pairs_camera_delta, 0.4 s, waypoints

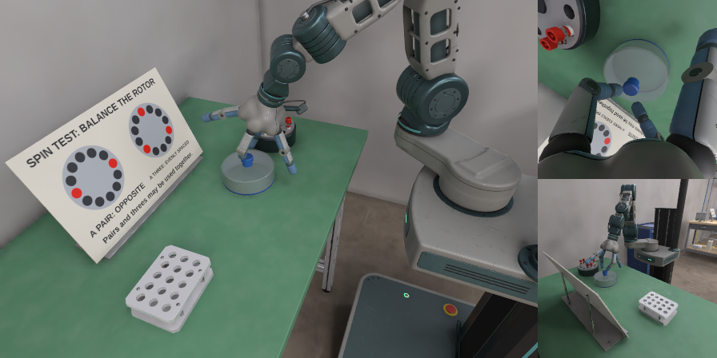R -53 -77 876, -34 60 72, -39 61 -69, 28, tips 0 -24 157, 124 0 138, 0 23 157, -124 0 138. Camera 610, -4 -76 -65

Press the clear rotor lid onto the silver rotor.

position x=+2 y=+24 z=+23 grip=+18 thumb thumb_x=+0 thumb_y=-9 thumb_z=+0 index index_x=+0 index_y=+0 index_z=+0 middle middle_x=+0 middle_y=+9 middle_z=+0 ring ring_x=+0 ring_y=+0 ring_z=+0
